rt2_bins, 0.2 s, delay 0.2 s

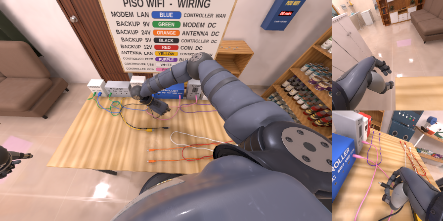R 499 -197 46, 18 -20 -96, -73 -68 0, 1, tips 18 34 106, 18 56 108, 7 45 62, -11 43 56, -22 42 51. L 444 419 174, 35 -4 -93, -11 -99 0, 22, tips 14 -28 124, 23 -65 125, 7 -66 125, -10 -40 66, -22 -39 59. Base. Head -26 54. Camera 116 -32 624, 52 -25 -81, -44 -90 0

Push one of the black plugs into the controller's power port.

0 136 124 128 128 128 151 255 128 128 128 128 128 128 128 128 128 128 128 128 128 128 128 128 128 128 128 128 128 195 128 128 128 128 128 128 128 128 128 128 128 128 128 128 128 128 128 128 128 128
